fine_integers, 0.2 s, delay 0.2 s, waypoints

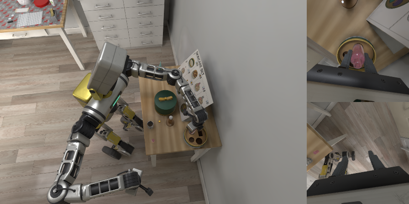R 398 -321 192, 0 1 -100, 14 -99 0, 62. L 565 120 86, 0 0 -100, 45 89 0, 35. Base. Camera 508 -326 1200, -21 41 -89, 90 44 -1
39824,-32060,19217,-31285,-2247,-17,6208,56482,12012,8630,-7318,-30531,50,3453,0,0,0

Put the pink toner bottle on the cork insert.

39925,-32093,19215,-31325,-2259,42,6208,56662,12099,7630,-7316,-30553,-92,2996,0,1,-3
